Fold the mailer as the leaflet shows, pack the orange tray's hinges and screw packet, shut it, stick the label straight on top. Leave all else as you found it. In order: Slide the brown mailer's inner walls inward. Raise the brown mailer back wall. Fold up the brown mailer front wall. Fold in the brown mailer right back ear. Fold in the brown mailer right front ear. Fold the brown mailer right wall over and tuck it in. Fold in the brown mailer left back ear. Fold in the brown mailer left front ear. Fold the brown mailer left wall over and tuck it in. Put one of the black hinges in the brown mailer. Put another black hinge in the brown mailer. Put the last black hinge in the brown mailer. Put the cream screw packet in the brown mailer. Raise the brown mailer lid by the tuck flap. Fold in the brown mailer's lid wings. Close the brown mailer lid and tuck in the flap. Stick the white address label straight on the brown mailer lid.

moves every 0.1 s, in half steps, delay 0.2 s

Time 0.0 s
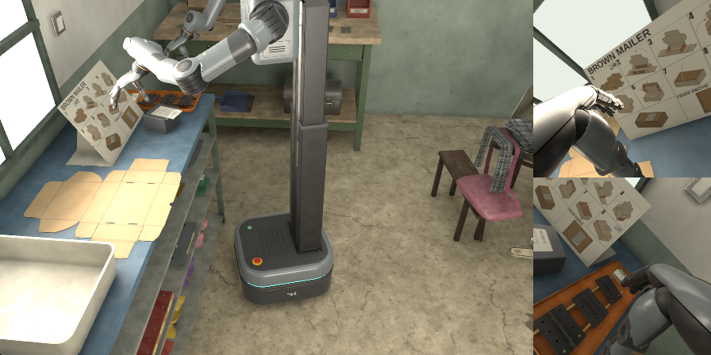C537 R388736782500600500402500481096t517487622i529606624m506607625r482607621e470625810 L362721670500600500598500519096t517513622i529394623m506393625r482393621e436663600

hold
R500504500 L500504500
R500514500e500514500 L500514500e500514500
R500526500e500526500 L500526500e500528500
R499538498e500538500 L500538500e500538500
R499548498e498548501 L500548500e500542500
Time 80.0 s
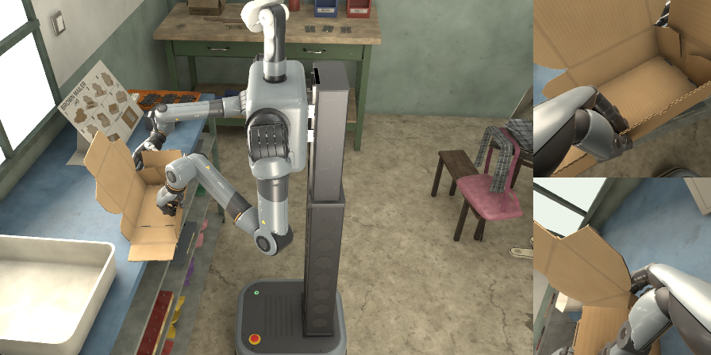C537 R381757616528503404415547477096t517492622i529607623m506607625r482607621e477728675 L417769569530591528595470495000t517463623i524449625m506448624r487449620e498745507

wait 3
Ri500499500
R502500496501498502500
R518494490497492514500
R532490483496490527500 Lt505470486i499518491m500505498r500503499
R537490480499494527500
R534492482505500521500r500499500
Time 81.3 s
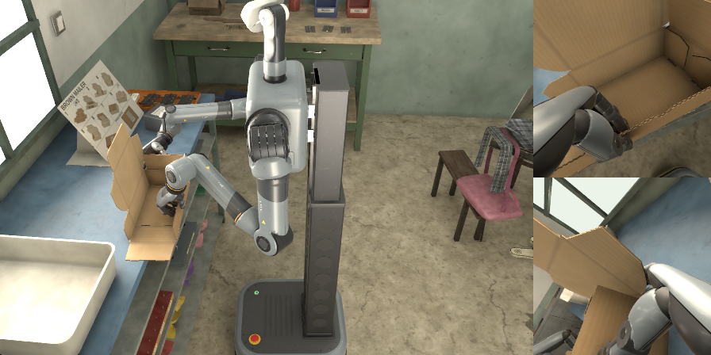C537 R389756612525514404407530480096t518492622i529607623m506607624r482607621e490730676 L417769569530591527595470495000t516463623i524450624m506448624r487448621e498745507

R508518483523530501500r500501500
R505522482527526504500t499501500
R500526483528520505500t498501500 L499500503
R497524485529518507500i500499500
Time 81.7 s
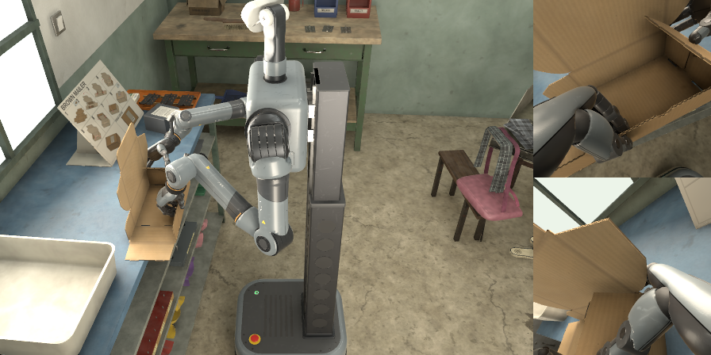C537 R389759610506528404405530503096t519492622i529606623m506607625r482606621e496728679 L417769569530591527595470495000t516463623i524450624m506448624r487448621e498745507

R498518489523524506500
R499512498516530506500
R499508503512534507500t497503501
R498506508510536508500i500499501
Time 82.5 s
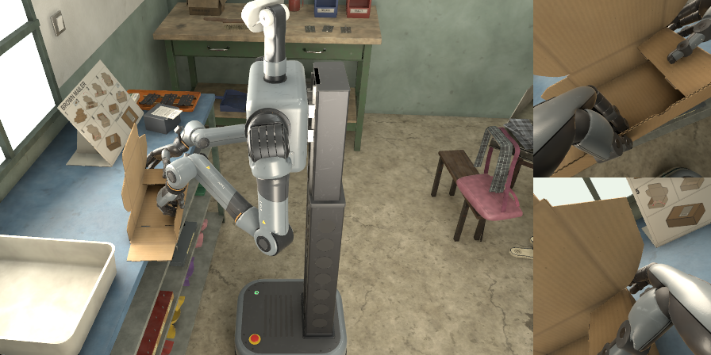C537 R388765610465552422415518550096t518489622i529603624m506607625r482607621e515742649 L417769569530591527595470495000t517463623i524449624m506448624r487448621e498745507

R506510505518528480500i500504499e493506476
R508510504519526482500e487504495
R509512503519528485500e487504495
R511512505517532489500i500501500e489504491
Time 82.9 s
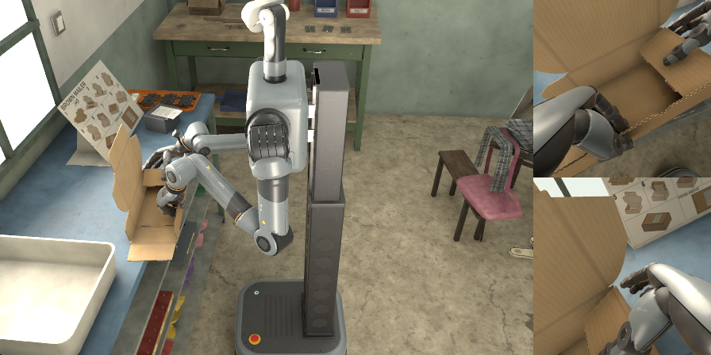C537 R389766611458563435428520566096t517491622i529605624m506607625r482607621e516743642 L417769569530591528595470495000t517463623i524449625m506448624r487448621e498745507

R512508504516534492500e488504496
R514508503514534493500e480504506
R512510504515534494500e472504512
R511508502515534494500t499501500e470506501
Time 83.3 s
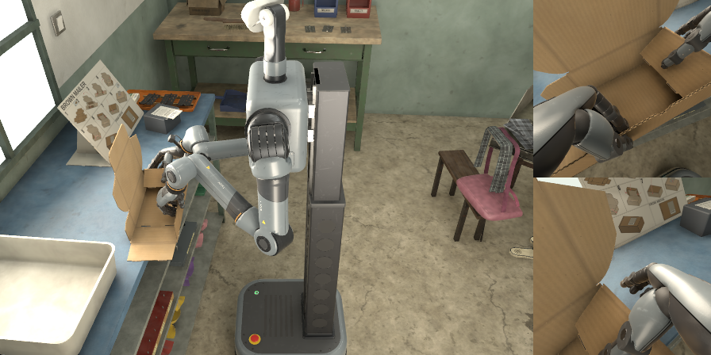C537 R392768613451575456450516585096t517491622i529605624m506607625r482607621e512744641 L417769569530591528595470495000t517463623i524449625m506448624r487448621e498745507

R511508502515534494500e464506498
R511508502515532494500e461504503
R507506503509520496500e472502505
hold
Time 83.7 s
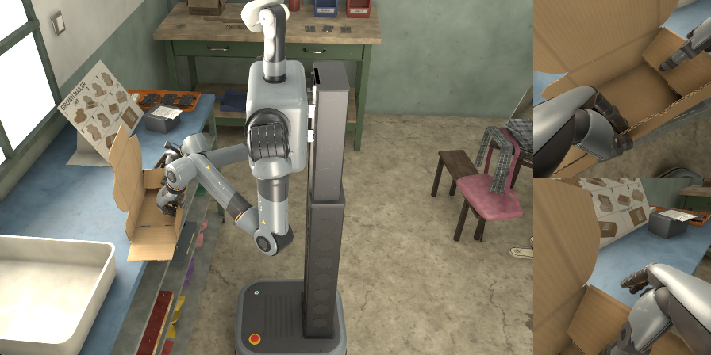C537 R394769614446580475471509595096t517492622i529605624m506607625r482607621e507745641 L417769569530591528595470495000t517463623i524449625m506448624r487448621e498745507

Rt500501500
hold
hold
hold
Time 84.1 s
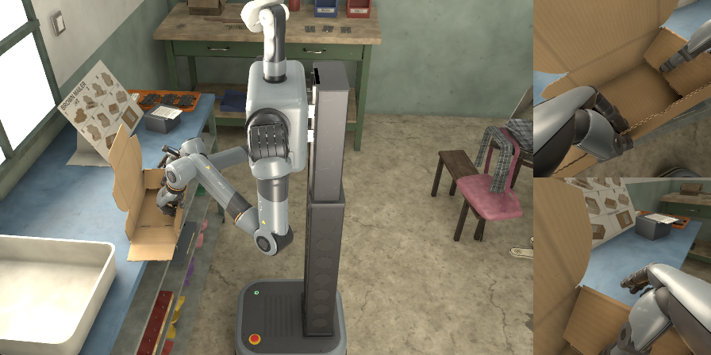C537 R395769615445582483479506598096t517491622i529605624m506607625r482607621e503745642 L417769569530591528595470495000t517463623i524449625m506448624r487448621e498745507

R498502501
hold
Lt505470485m500505498
hold
hold
hold
Rt500501500
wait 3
Rt500501501
hold
Rt500508504i500498501m500498500r500497500
R498502501t499507502i499495501m500495500r500495500
R498504501t499505501m500495500r500495500
R498504504t500501500i500495500m500495500r500495500
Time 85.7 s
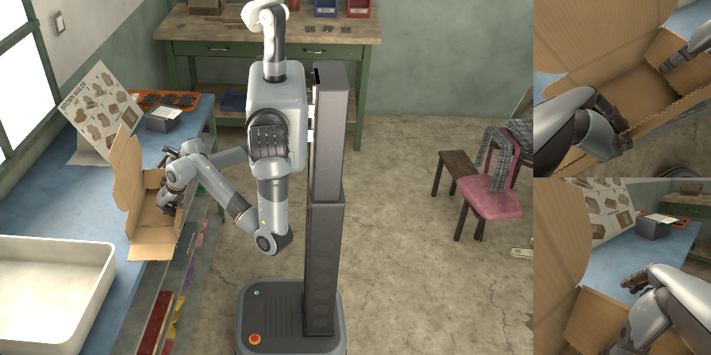C537 R395769615445582483479506598096t517491622i529604624m506607624r482607621e503745642 L417769569530591527595470495000t517463623i524449625m506448625r487448621e498745507

Ri500496500m500495500r500495500
R499502503502502499500i500496500m500495500r500495500
R500502500503502501500i500496500m500495500r500495500
Ri500496500m500495500r500495500
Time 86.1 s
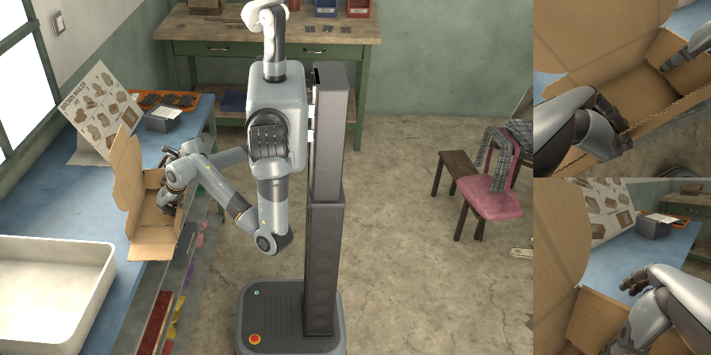C537 R395770616445582483479506598090t517492623i528597625m506599624r483599621e503745642 L417769569530591527595470495000t517463623i524449625m506448625r487448621e498745507

Ri500496500m500495500r500495500
R500502500502500499500i500496500m500495500r500495500
Ri500496500m500495500r500495500
R501502497503500501500i500496500m500495500r500495500
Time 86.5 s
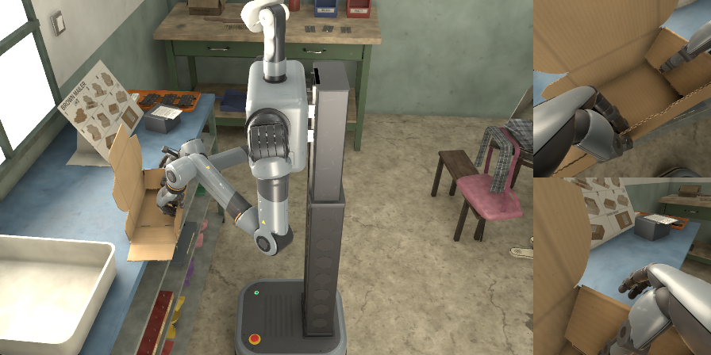C537 R395770615445582485480505598084t517492623i528592625m506593624r483593621e503745642 L417769569530591527595470495000t517463623i524449625m506448625r487448621e498745507

Ri500496500m500495500r500495500
R499502498i500496500m500495500r500495500
R499502498503500501500i500496499m500495500r500495500
Ri500496500m500495500r500495500
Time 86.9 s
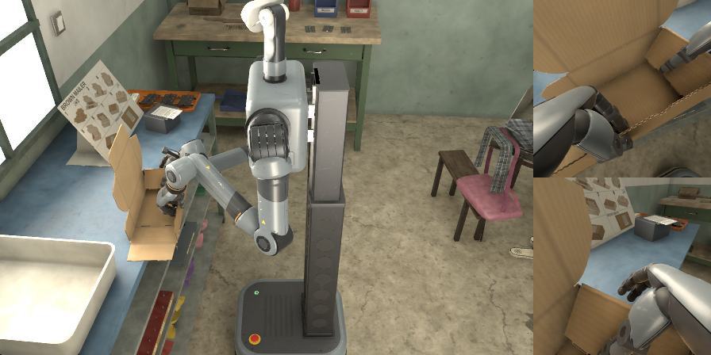C537 R396770615445582485480504598078t518493623i527587625m506587624r484586621e503745642 L417769569530591527595470495000t517463623i524449625m506448625r487448621e498745507

R500502500i500495500m500495500r500495500
R502502499502500499500i499495500m500495500r500495500
Ri500495500m500495500r500495500
R499502498503500501500i500495500m500495500r500495500
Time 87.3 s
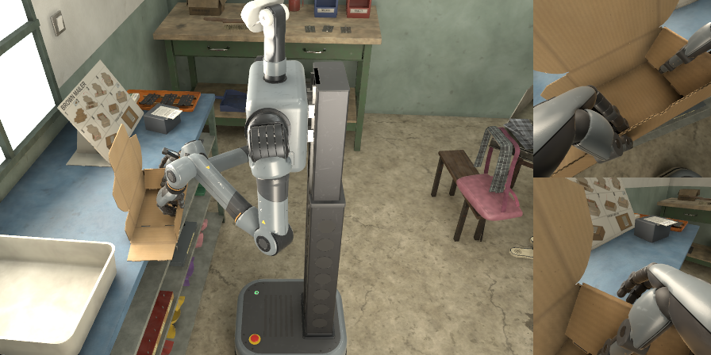C537 R396770615445582486480503598073t518493623i527582625m506582624r484581621e503745642 L417769569530591527595470495000t517463623i524449625m506448625r487448621e498745507

Ri500495500m500495500r500495500
R502502499i500495500m500495500r500495500
R502502499502500499500i500495500m500495500r500495500
Ri500495500m500495500r500495500
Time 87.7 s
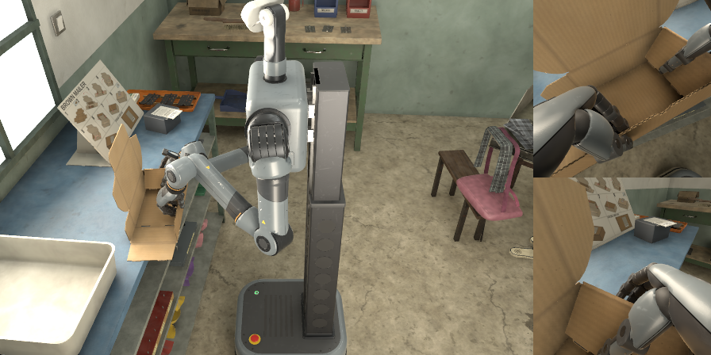C537 R396770615445583487480502598066t518493623i526576625m506575624r485575621e503745642 L417769569530591527595470495000t517463623i524449625m506448625r487448621e498745507

R499502498503500501500i500495500m500495500r500495500
Ri500495500m500495500r500495500
R502500499i500495500m500495500r500495500
Ri500495500m500495500r500495500
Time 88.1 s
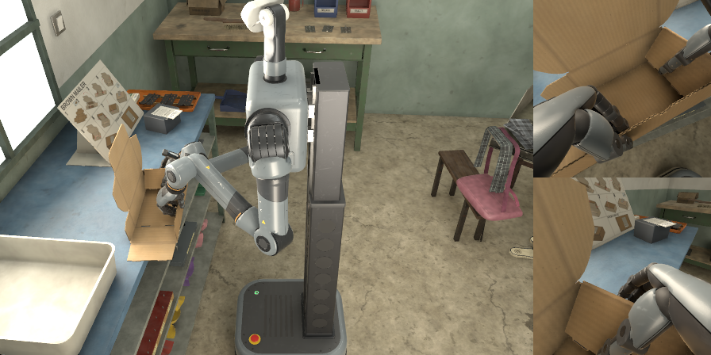C537 R396771614445583488480501598060t518493623i526570625m506569624r485569621e502745641 L417769569530591527595470495000t517463623i524449625m506448625r487448621e498745507

R500500500502500499500i500495500m500495500r500495500
Ri500495500m500495500r500495500
R500502500i500495500m500495500r500495500
Ri500495500m500495500r500495500
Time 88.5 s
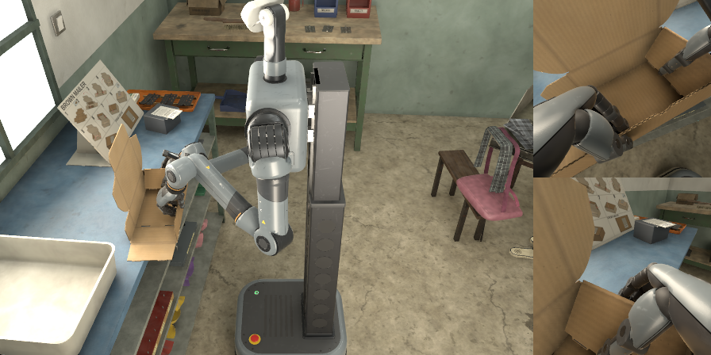C537 R396771614445583489480500598054t518493623i525563625m506563625r486563621e502745641 L417769569530591527595470495000t517463623i524449625m506448625r487448621e498745507

Ri499495500m500495500r500495500
Ri500500499m500495500r500495500
Rt499502500i500498499m500500499r500495500
Rt499514502i499492497m500498498
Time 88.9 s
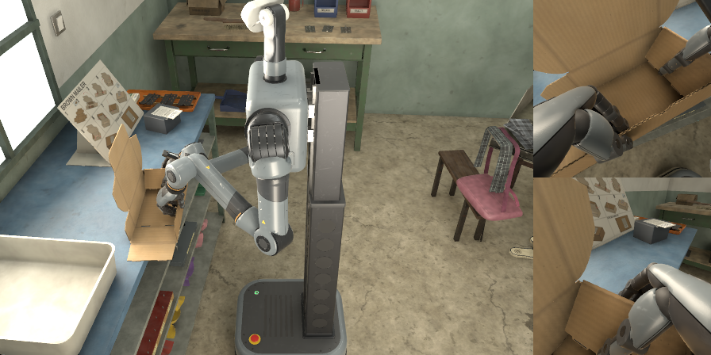C537 R396771614445583489480500598049t518493623i525559625m506557625r487557621e502745641 L417769569530591527595470495000t517463623i524449625m506448625r487448621e498745507

Rt499526502i499486495m500495497
Rt500535501i498481493m500491496r500495498
Rt501527500i498482492m500491496
R501498497496500501500t501518498i498482492m500491496r500496498
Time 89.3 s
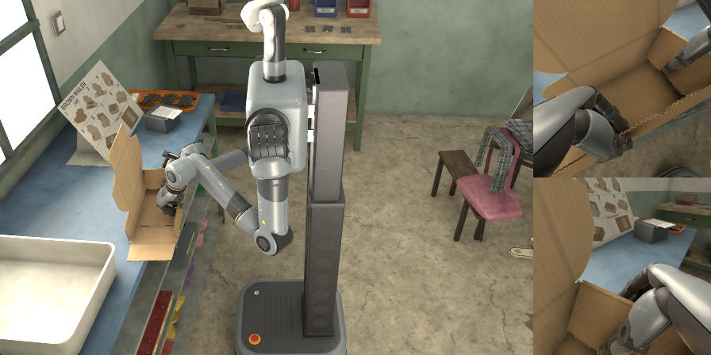C537 R396771614446583489480500598032t517507625i524556624m506554623r487552621e502745641 L417769569530591527595470495000t517463623i524449624m506448625r487448621e498745507

R499496496488500501500t502524491i498476491m500486496
R499496496484500501500t502522491m500487497
R501496494483498500500 Lt506469486m500503499
R501494494487498499500i498480490
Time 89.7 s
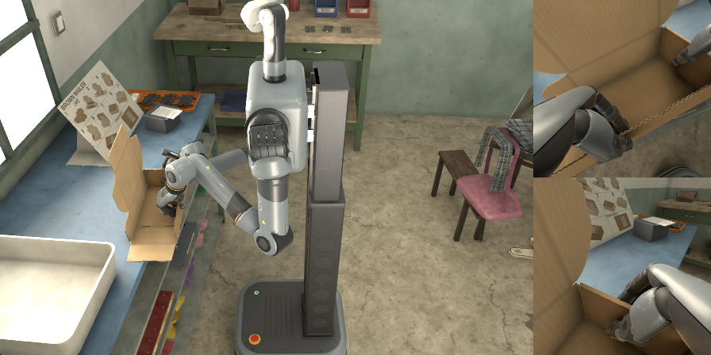C537 R396771615445583487481503598005t518527624i524550623m506548622r487548619e503745641 L417769568530591527595470495000t516464623i524450624m506448624r487449621e498745507

R502496492
Rt502518494
hold
hold
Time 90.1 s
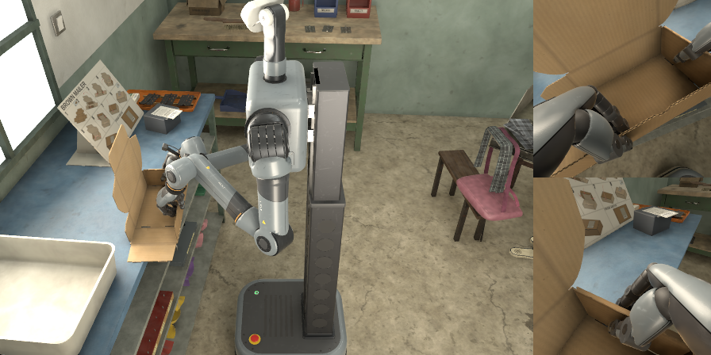C537 R396770615446582480481511598004t518526622i523547624m506546624r487547619e505745641 L417769568530591527595470495000t516464623i524450624m506448625r487449621e498745507

R502498492510498500500 Lt504479492i499511495m500502499r500502499
R502498492523498501500 L499500506t501495499i500503499m500501500r500501500
R501498494527498501500e478500507 Lt500501500i500499500m500499500r500499500
R501498494526498502500 L499498506t500501500i500498500m500498500r500498500
R501498497516498502500 Lt501500499i500497500m500497500r500497500
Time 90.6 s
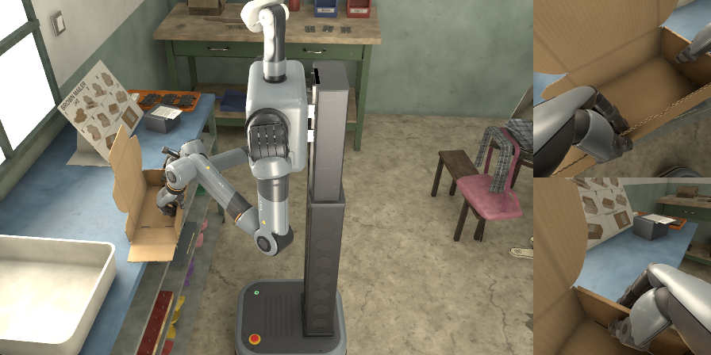C537 R396770615445583490481499598004t518526622i523547624m506545623r487547619e502745642 L417769568530591527595470495000t516466624i524450624m506448625r487449621e498745507

L501494504501500502500t501501499i500497500m500497500r500497500
Rt501521493 L504460499500494514500t501505499i501491500m500491500r499492500
L509428496501490526500t501507500i501490500m500491500r499492500
L507432500505496528500r499492500
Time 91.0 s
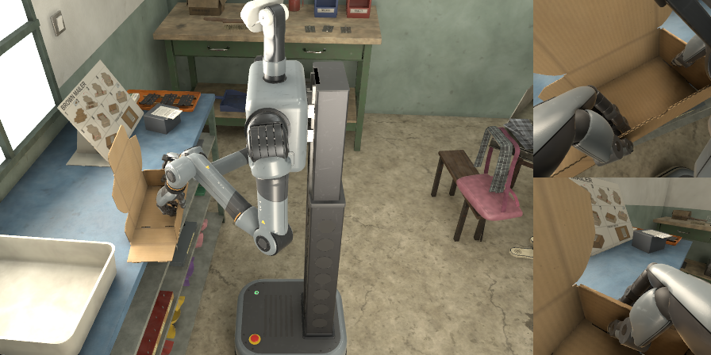C537 R396770615445583497480490597003t519525622i523546623m506543623r487547619e500745642 L417767569529592528596471495006t516468623i524446624m506445625r487446621e499745507

L501456504505508525500t500501500
R501500509502504499500 L491478508507520522500t500497500
R500500517502510499500 L485492513509526520500
R500500522500512500500 L485500513510528522500
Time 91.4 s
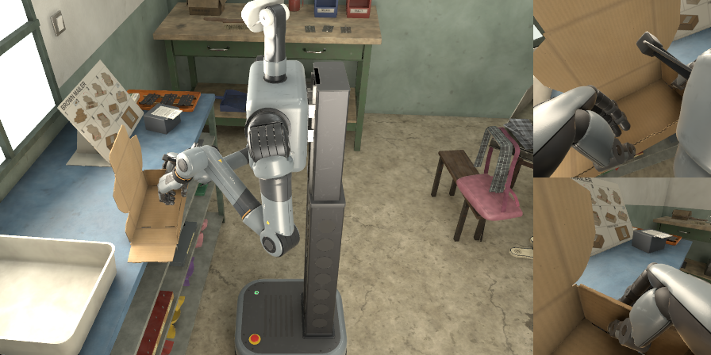C537 R396770615445583497480490598003t518525622i523546623m506543623r487547619e500745642 L418755569511595530599489496020t517474623i525437624m506437625r486437621e503744504

R503500522500512500500t500515496i499487493m500495497r500501501 L485500513512528521500
R503500522500510500500t500512497i499488494m500496497 L485498513511528519500
R502500521500510500500 L485500513511528519500
L485500513509530520500
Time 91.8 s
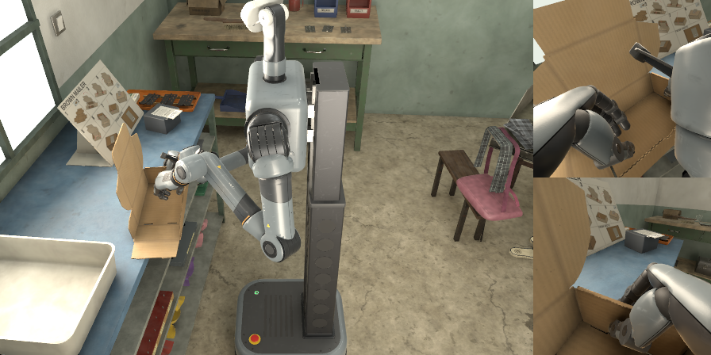C537 R396770620445584502488490599004t518525622i523546623m506544623r487548619e501745641 L414754572503593536597506475017t517470623i525437624m506437625r486437621e503742497

R499500503 L485500513509530520500
R500500500 L485500513511528519500
L485500513512528521500
L485500513512528521500
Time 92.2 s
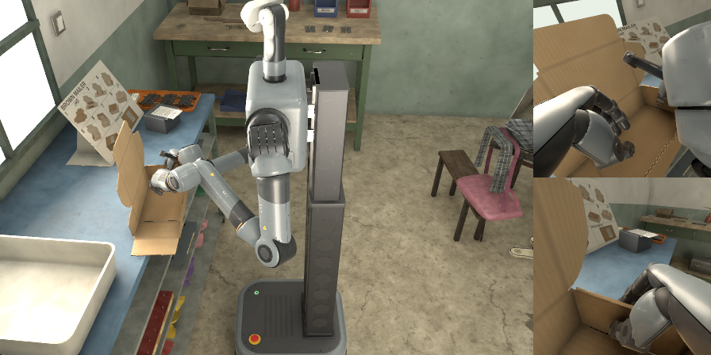C537 R397770623445584504492490599004t517525622i523546623m506545623r487548620e501745640 L410754576498591542586523455017t517470623i525437624m506437625r486437621e499740489

L485498513511528519500
L485500513511528519500
L485500513511528519500
Ri499489495r500499500 L486500515511530519500
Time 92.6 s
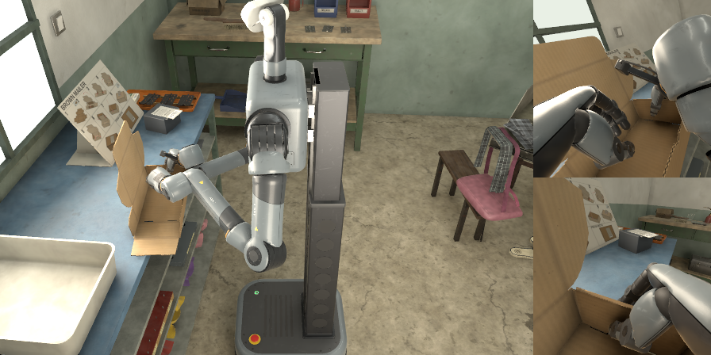C537 R397770623445584504492490599004t517525622i523546623m506545623r487548620e501745640 L407754579495586550570539440017t517470623i525437624m506436625r486437621e491735480

L486500515509530520500
L482502512509528520500e424446470
L482502512510528518500e431456487
L482502512510528518500e451484506
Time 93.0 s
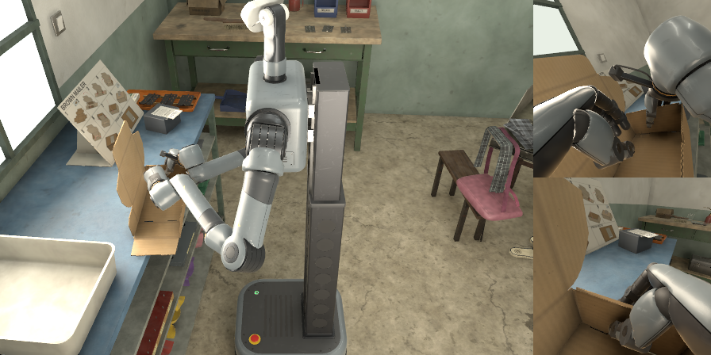C537 R397770623445584504492490599004t517525622i523546623m506545623r487548620e501745640 L403754582494581558548553431017t517470623i525437624m506436625r486437621e476725471

L485500513509530520500e473516528
L486498515509530520500e483532543
L485498517511528519500e482530548
L484500533508524516500e472524551
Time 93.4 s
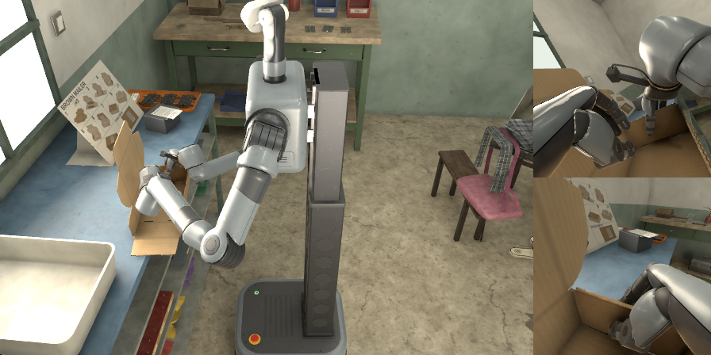C537 R397770623445584504492490599004t517524622i523545623m506545623r487548620e501746640 L399754585495576565524564427017t517470623i525437624m506436625r486437621e466721472

L481504554505518511500
L479506579
L480508596
R501500502t502513497i499490495m500495497r500499500 L486514601
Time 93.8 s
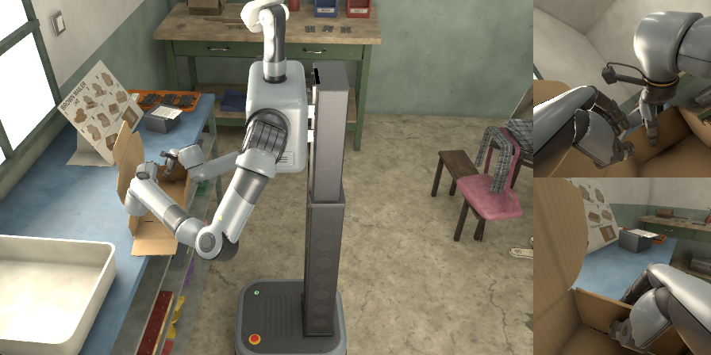C537 R397770622445584504492490599004t517524622i523545623m506545623r487548620e501746640 L395754595498571571502571429017t517470623i525437624m506436625r486437621e457728488

L492518592e466504567
L497512555
hold
hold
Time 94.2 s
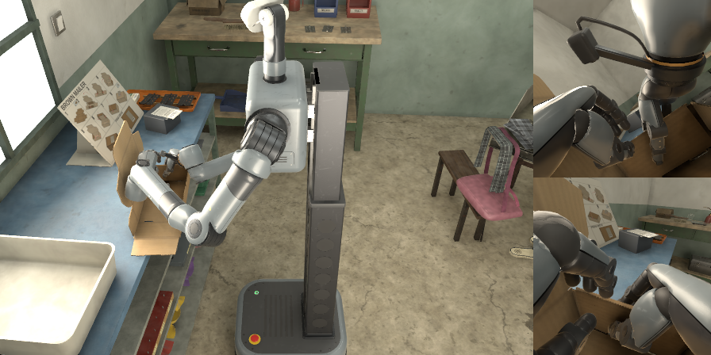C537 R397770623445584504493490599004t517524622i523546623m506545623r487547620e501746640 L392757615499571571502571429017t517470623i525437624m506436625r486437621e450729501

R501498497 L501500497
hold
hold
hold
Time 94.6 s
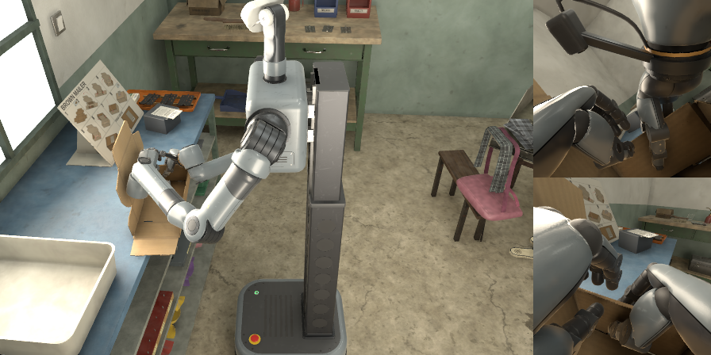C537 R397770623445584504492490599004t517524622i523546623m506545623r487547620e501746640 L392757616498571571502571429017t517470623i525437624m506436625r486437621e450729501

L500500500
L500500500
R500500500
hold
